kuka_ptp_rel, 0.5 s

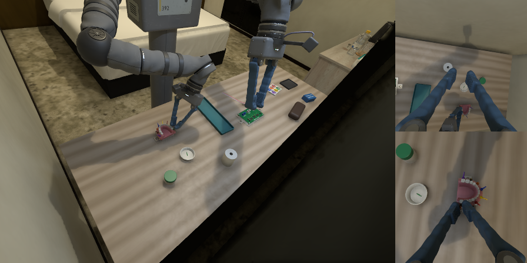R joints 73 33 -96 106 108 -132 -164, 486 -219 49, 10 -46 -88, -96 -29 4, 6. L joints 100 -7 -90 44 -117 88 29, 712 -123 307, 35 -20 -91, -1 -98 21, 22. Camera 896 -529 609, -45 49 -75, 60 79 16

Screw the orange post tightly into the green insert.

R: PTP_REL {A1 -0.01, A2 0.08, A3 0.04, A4 0.08, A5 0.01, A6 0.03, A7 -0.17}
R: GRIP(0.0)
